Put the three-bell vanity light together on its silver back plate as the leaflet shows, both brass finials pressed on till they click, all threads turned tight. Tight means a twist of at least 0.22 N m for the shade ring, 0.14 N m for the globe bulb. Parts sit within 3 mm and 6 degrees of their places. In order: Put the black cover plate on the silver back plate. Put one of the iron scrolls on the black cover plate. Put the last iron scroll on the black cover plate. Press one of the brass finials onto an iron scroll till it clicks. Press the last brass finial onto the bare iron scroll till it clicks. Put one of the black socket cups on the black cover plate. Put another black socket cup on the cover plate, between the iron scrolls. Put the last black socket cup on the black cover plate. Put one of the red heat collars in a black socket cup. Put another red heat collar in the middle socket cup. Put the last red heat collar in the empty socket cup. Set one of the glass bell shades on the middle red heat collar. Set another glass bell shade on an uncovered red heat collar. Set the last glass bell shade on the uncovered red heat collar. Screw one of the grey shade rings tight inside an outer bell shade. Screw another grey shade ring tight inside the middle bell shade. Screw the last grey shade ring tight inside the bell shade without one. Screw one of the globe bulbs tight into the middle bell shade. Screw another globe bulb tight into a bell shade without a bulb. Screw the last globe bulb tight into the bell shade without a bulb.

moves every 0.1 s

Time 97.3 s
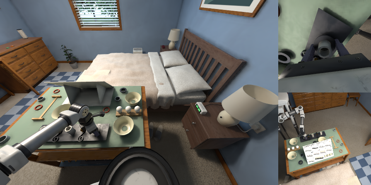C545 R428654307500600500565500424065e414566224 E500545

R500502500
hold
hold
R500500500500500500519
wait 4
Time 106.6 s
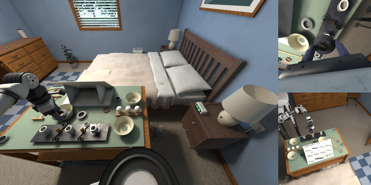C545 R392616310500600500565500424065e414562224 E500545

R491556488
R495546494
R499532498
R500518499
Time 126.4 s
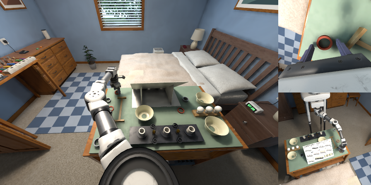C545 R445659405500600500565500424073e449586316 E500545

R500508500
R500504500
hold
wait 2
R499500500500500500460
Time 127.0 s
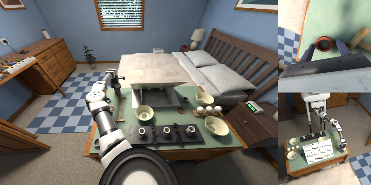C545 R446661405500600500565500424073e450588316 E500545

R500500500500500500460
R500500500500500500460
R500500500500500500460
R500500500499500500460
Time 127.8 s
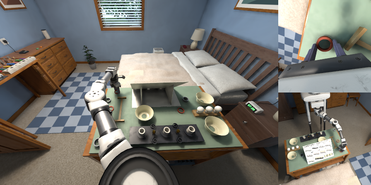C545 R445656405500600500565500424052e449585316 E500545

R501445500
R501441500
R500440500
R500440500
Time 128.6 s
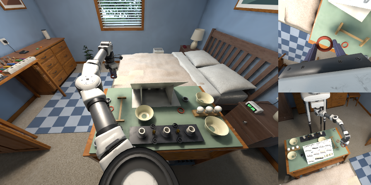C545 R446612405500600500565500424052e451563316 E500545

R500487500
R500497500
hold
hold
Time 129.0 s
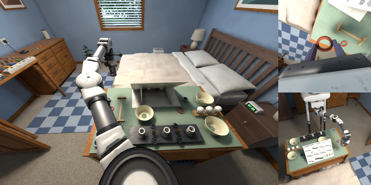C545 R445608405500600500565500424052e452561316 E500545

B498498500
B493491500
B485482500
B478473500
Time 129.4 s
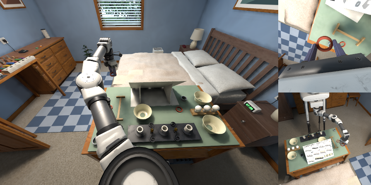C545 R445609405500600500565500424052e451561317 E500545

B472466500
B470463500
B470464500
B473468500
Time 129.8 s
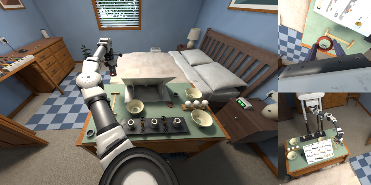C545 R445608405500600500565500424052e450561318 E500545

B478474500
B486482500
hold
hold
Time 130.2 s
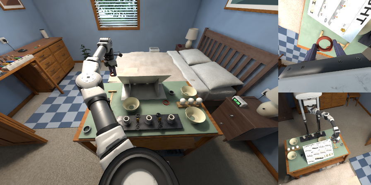C545 R445608405500600500565500424052e452562316 E500545

hold
hold
hold
hold
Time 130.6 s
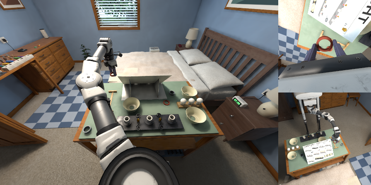C545 R445608405500600500565500424052e452561316 E500545

hold
hold
hold
R504483491
R508468480
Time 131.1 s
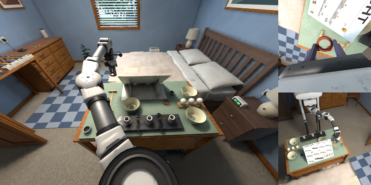C545 R446607404500600500565500424052e451560315 E500545

R513464463
R518474450
R522484441
R524489437
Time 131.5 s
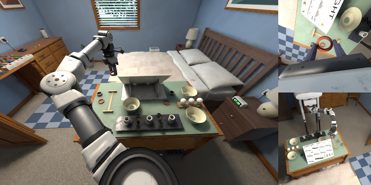C545 R453595386499600501565501424052e436552299 E500545

R524493436
R524497436
R525502436
R525506436
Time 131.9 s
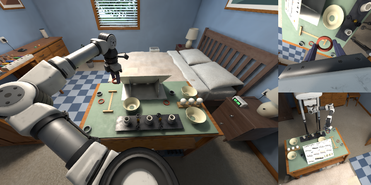C545 R463594361499600501565501424052e425547280 E500545

R524514437
R523522440
R521533446
R518543452
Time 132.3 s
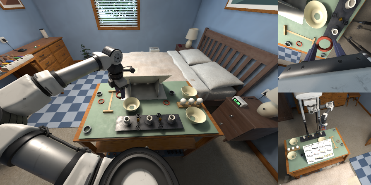C545 R473602337500600501565501424052e419549265 E500545

R514553461
R511559470
R508560481
R505557489500500500500
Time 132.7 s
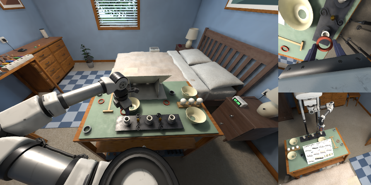C545 R478625324500600500565500424052e415557261 E500545

R503544495
R501529497
R500514499
hold
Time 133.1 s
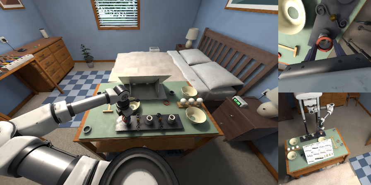C545 R479638323500600500565500424052e414563262 E500545

hold
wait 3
R500501501
R500502503
R501502504
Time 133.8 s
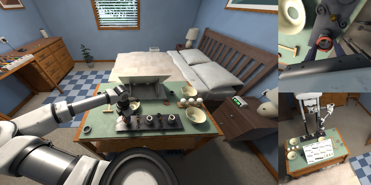C545 R479639323500600500565500424052e414564263 E500545

R501502504
R501503502
R500504501
R500505500
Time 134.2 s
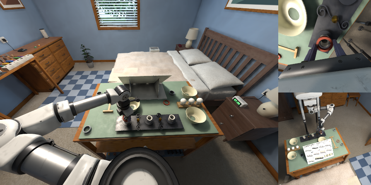C545 R479640324500600500565500424052e414564264 E500545

R500506500
R500506500
R500505500
R500505500
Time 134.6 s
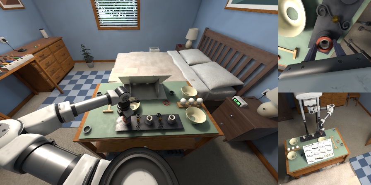C545 R479642324500600500565500424052e414565264 E500545

R500506500
R500506500
R500506500
R500505500
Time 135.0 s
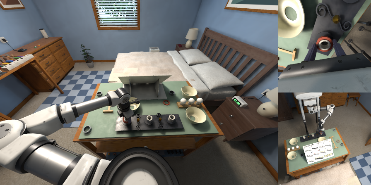C545 R479645324500600500565500424052e414567265 E500545

R500505500
R500505500
R500506500
R500506500
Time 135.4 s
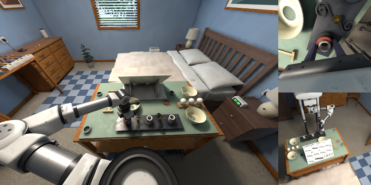C545 R479647324500600500565500424052e414568265 E500545

R500506500
R500505500
R500505500
hold
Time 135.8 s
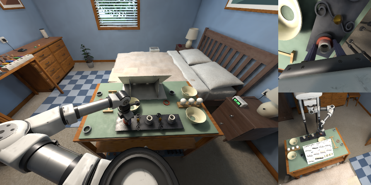C545 R479649324500600500565500424052e414569266 E500545

R500502500
hold
hold
R500501500500500500520
hold
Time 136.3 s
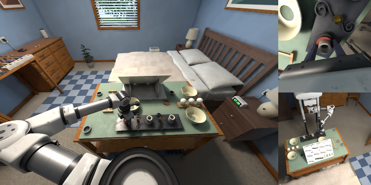C545 R479649324500600500565500424052e414569266 E500545

hold
hold
hold
hold
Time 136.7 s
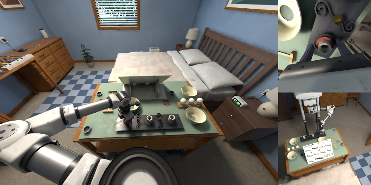C545 R479650324500600500565500424072e414569266 E500545

R499491501
R497473502
R490458508
R478453518e501481490
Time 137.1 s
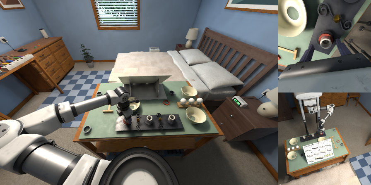C545 R477640325500600500565500424072e414564264 E500545

R465459529
R456470537
R451481542
R449489543
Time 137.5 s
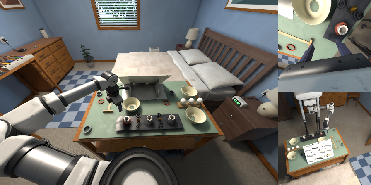C545 R461627339500600500565500424072e415560262 E500545

R448495544
R448499544
R448504544
R449510544
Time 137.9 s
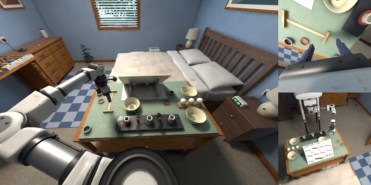C545 R440626357501600500565499424072e416563270 E500545

R450518542
R453528540
R459539534
R469549526
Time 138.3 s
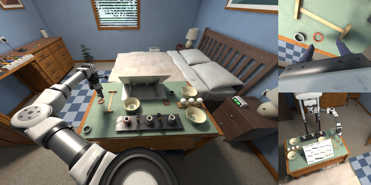C545 R421636372501600500565499424072e421571283 E500545

R480550517
R490542509
R496528504
R499514501
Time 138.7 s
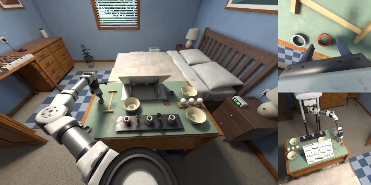C545 R415652377500600500565500424072e423580288 E500545

hold
hold
hold
R499506499
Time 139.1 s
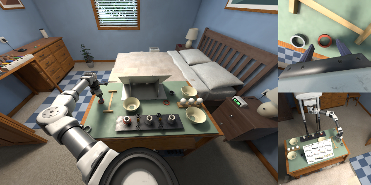C545 R415654377500600500565500424072e423581288 E500545

R498511498
R498516498
R499515500
R500512500
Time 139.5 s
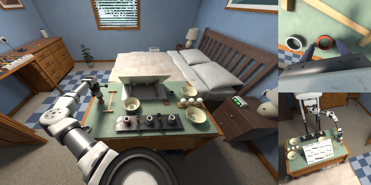C545 R414659376500600500565500424072e423583288 E500545

R500508500
R500504500
hold
hold
R500500500500500500460
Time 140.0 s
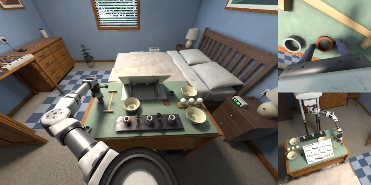C545 R414661376500600500565500424072e424585289 E500545

R500500500500500500460
R500500500500500500460
R500500500500500500460
R500500500500500500460
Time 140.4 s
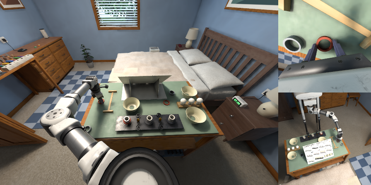C545 R414661376500600500565500424052e424585289 E500545

R500500500500500500490
R501497500500500500490
R502482499500500500490
R505464497
R514451492
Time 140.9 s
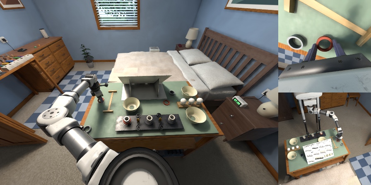C545 R415654376500600500565500424052e423581287 E500545

R525449487
R538457481
R546466477
R552476474
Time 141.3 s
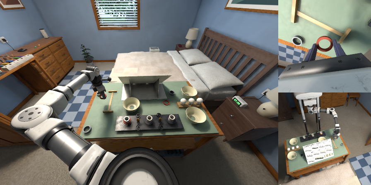C545 R429637369499600501565501424052e419570280 E500545

R555483472
R557490471e497492490
R558493471
R558497471
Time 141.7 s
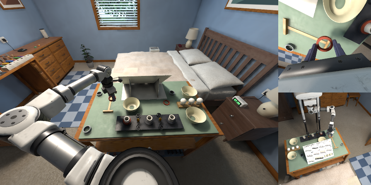C545 R452631358499600501565501424052e418565275 E500545

R558499471
R558500471
R558501471
R558501471
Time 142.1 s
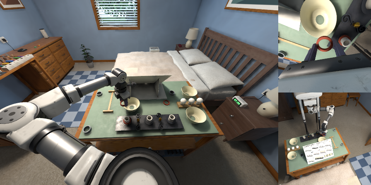C545 R475631346499600501565501424052e419562277 E500545

R558502471
R558503471
R558504471
R557507471e519502533
